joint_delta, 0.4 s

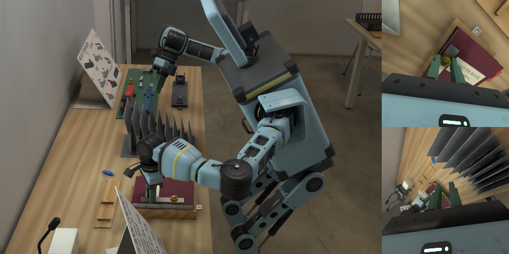R joints 123 42 -64 125 87 -89 -55, 457 -103 1066, 38 33 -86, -56 -66 -50, 18. L joints 107 55 -79 102 -97 92 -121, 517 308 859, 0 0 -100, 23 -97 0, 23. Torso joints 369. Base. Camera 633 1624 1916, -16 -85 -51, -99 16 4

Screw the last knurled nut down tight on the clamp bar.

L501500501500501501509517 B500500500
